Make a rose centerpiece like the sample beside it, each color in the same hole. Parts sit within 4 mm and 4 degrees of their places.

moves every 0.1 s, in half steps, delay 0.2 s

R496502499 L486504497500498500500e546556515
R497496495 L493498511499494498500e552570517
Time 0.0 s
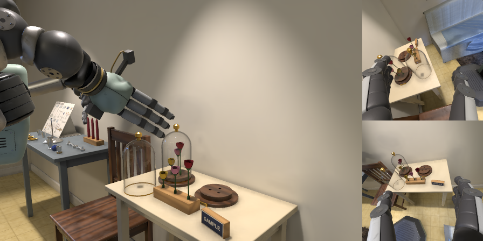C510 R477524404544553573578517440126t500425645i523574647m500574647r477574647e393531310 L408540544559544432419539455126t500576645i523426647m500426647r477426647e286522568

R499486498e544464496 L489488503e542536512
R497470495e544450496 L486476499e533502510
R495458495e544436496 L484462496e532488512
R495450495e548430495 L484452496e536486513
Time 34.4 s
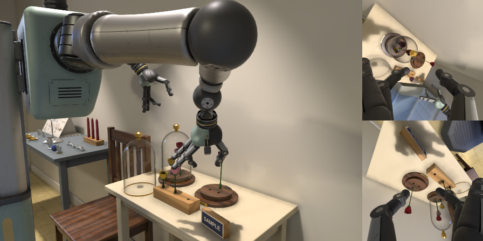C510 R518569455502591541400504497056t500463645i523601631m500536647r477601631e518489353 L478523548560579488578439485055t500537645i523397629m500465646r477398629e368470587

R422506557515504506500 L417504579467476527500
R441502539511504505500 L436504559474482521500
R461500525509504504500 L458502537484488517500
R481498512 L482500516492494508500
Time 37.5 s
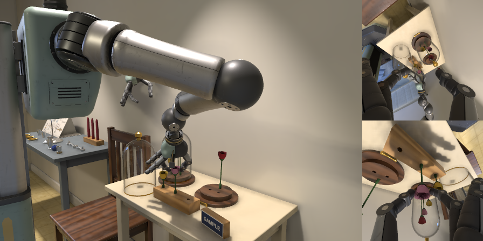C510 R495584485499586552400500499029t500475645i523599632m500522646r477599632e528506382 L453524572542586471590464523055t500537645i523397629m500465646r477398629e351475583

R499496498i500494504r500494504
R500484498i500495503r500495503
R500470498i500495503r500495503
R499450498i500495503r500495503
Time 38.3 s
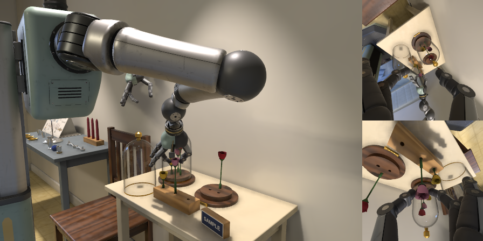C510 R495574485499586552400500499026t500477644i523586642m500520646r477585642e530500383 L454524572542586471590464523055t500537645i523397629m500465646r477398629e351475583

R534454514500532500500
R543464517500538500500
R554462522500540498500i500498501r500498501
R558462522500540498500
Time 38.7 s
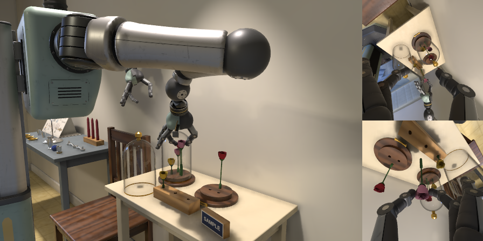C510 R500560487503585552400500507025t500477644i523583643m500520646r477583643e532491386 L453524572542586471590464523055t500537645i523397629m500465646r477398629e351475583

R558464522500538500500e508462541
R554470522500538500500e507454547
R549480518500538500500e503448548
R545494517500536498500e500454549
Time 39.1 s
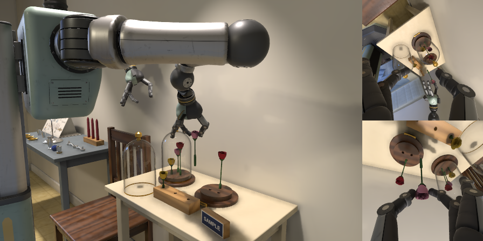C510 R514551493520585548408499540025t500477644i523582644m500520646r477581644e534484395 L454524572542586471590464523055t500537645i523397629m500465646r477398629e351475583

R541512516500532498500e499470547
R532548512500518500500e501508529
R523578506500506500500e502540509
R513594499e501556502
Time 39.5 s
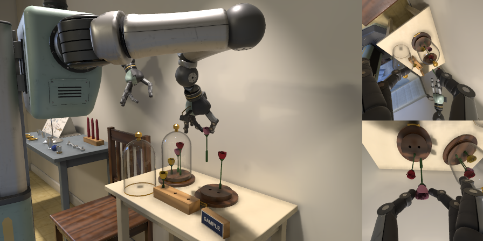C510 R525550497532585541422500563025t500477644i523581644m500520646r477581644e534475405 L453524572542586471590464523055t500537645i523397629m500465646r477398629e351475583

R503590497e500556502
R499570496
R499544498
R499522498
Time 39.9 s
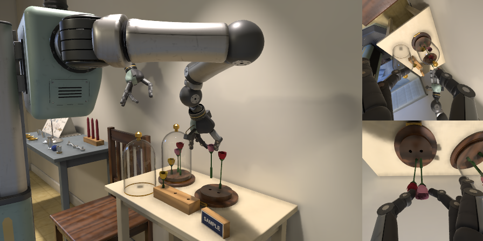C510 R528566498533586539424500565025t500477644i523581644m500520646r477581644e535484406 L454524572542586471590464523055t500537645i523397629m500465646r477398629e351475583

hold
hold
R499498496
R497498497
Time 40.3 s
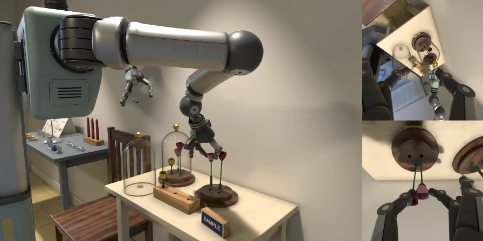C510 R528575498533585540424500565025t500477644i523581644m500520646r477581644e535489406 L453524572542586471590464523055t500537645i523397629m500465646r477398629e351475583

R493500502
R488502507
R488504507
R488504507
R488500505
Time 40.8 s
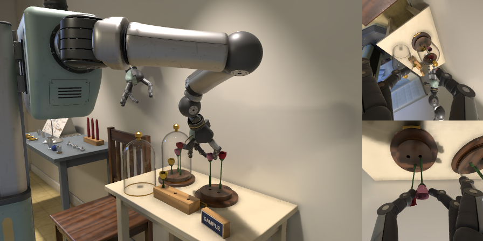C510 R527575499533585540424500565025t500477644i523581644m500520646r477581644e535489408 L453524572542586471590464523055t500537645i523397629m500465646r477398629e351475583

R491498504
R493498502
hold
hold
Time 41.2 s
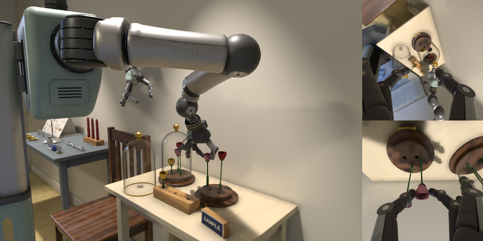C510 R525576501533586540424500565025t500477644i523581644m500520646r477581644e534490410 L453524572542586471590464523055t500537645i523397629m500465646r477398629e351475583

hold
R501500496
R500504498
R500508498
R500508498
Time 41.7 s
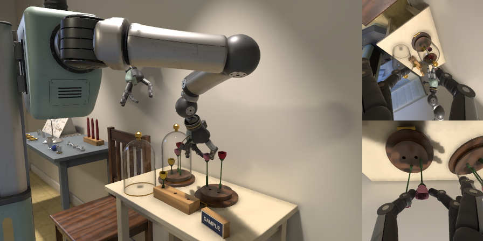C510 R525576501533586540424500565025t500477644i523581644m500520646r477581644e534490411 L453524572542586471590464523055t500537645i523397629m500465646r477398629e351475583

R500510498
R500510498
R499510498
R499498496
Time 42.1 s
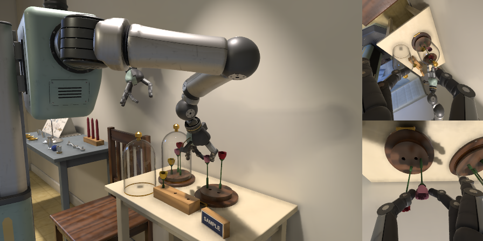C510 R525579502534585540424500565025t500477644i523581644m500520646r477581644e534491411 L453524572542586471590464523055t500537645i523397629m500465646r477398629e351475583

Rt500507498i500499500m500490497r500499500
hold
hold
Ri500498501r500498501
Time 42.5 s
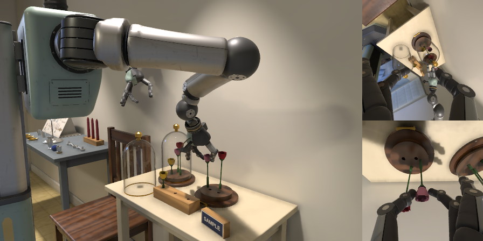C510 R525579502533586540424500565024t500478644i523580644m500519646r477580644e534491411 L453524572542586471590464523055t500537645i523397629m500465646r477398629e351475583

hold
R499496498
R499492498
R499488498
R500488498
R500490498
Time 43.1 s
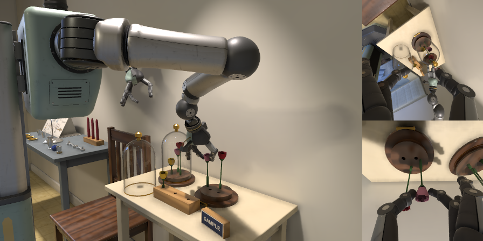C510 R525578502533586540424500565024t500478644i523578645m500519646r477578645e534491411 L453524572542586471590464523055t500537645i523397629m500465646r477398629e351475583

hold
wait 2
R499500496
R499504496501500502500
R499508496
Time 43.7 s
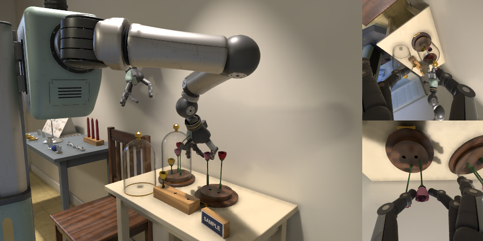C510 R525576502533586540424500565024t500478644i523578645m500519646r477578645e534490411 L453524572542586471590464523055t500537645i523397629m500465646r477398629e351475583

R500510498500500502500
R501510496
R499510498
R499510498
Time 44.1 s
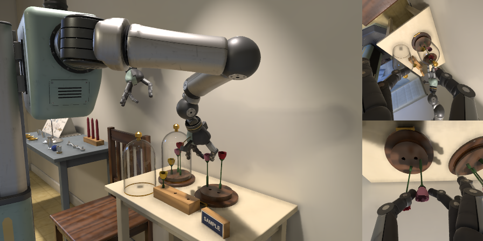C510 R525578502532586540424499565024t500478644i523578645m500519646r477578645e534491410 L453524572542586471590464523055t500537645i523397629m500465646r477398629e351475583

R499510498
R499498498
hold
R500494498t500507498i500499500r500499500
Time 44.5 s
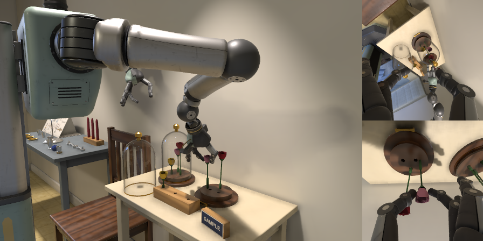C510 R525580502532586540424499565023t500478644i523578645m500519646r477578645e534493410 L453524572542586471590464523055t500537645i523397629m500465646r477398629e351475583

hold
Rm500492498
hold
Rt500505499m500493499
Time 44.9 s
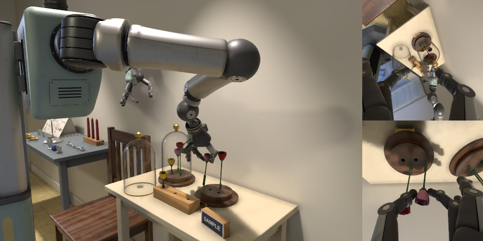C510 R525580502532586540424499565020t500479644i523577645m500517645r477577645e534493410 L453524572542586471590464523055t500537645i523397629m500465646r477398629e351475583

R499492498t500502499i500502499m500497499r500502499
R499486496t500501500i500506497r500506497
R499484496i500509496m500497499r500509496
R499484498i500509495r500509495
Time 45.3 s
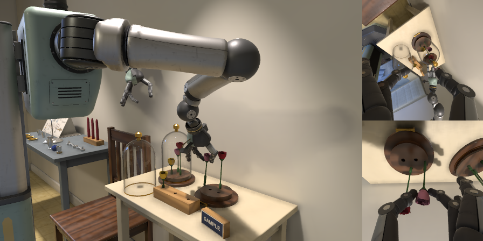C510 R525579502532586540424499565021t500480644i523577645m500518646r477577645e534492410 L453524572542586471590464523055t500537645i523397629m500465646r477398629e351475583

Rt500503499i500507496r500507496
R500496498
hold
hold
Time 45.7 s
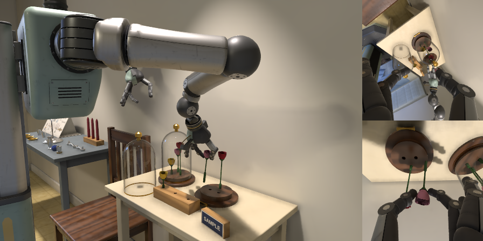C510 R525576501532586540424499565022t500479644i523587641m500519646r477587641e534491410 L453524572542586471590464523055t500537645i523397629m500465646r477398629e351475583

R497500497497500495500
R495502495496500491500
R495504495495500488500i500502499m500496499r500502499
R497504495493500488500
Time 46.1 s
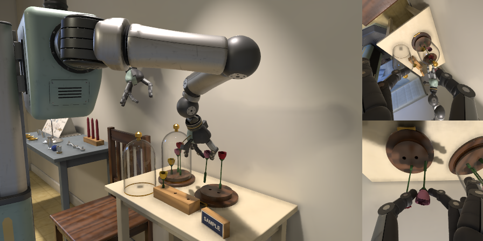C510 R525576501532586539424499565022t500479644i523588639m500519646r477588639e534491411 L453524572542586471590464523055t500537645i523397629m500465646r477398629e351475583

R497504497493500488500
R497504495495500488500
hold
hold
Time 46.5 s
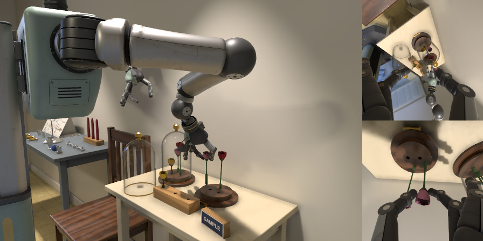C510 R524578501540585535424510564022t500479644i523590638m500519646r477590638e533491418 L453524572542586471590464523055t500537645i523397629m500465646r477398629e351475583

hold
R499498498
hold
R499502498
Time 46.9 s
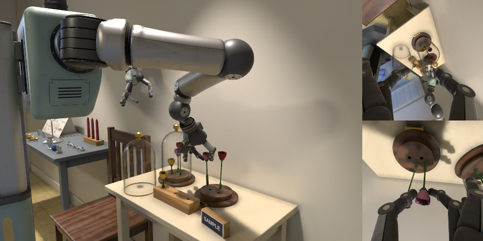C510 R524578500543584534424513564022t500479644i523591638m500519646r477591638e533491420 L453524572542586471590464523055t500537645i523397629m500465646r477398629e351475583

R500506498501500502500
R500508498
R499510496
R499510496
